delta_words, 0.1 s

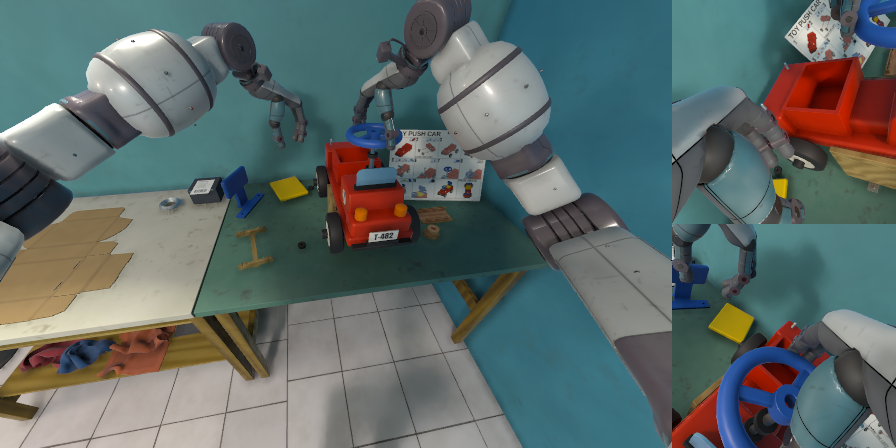R 98 214 609, -2 100 2, -42 -2 91, 119, tips 21 -24 146, 30 138 150, 6 138 150. L -139 255 679, 0 100 -1, -58 0 -81, 48, tips 21 -24 153, 34 -92 155, 9 -92 155. Base. Head -9 41. Camera 1414, 0 66 75, 100 0 0

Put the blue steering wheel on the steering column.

R right 1 down 4 near 2 tipaway 0t499511503i500487504m500492502 L right 0 open 1t501500500i500499500m500500500 B500500500 E499500
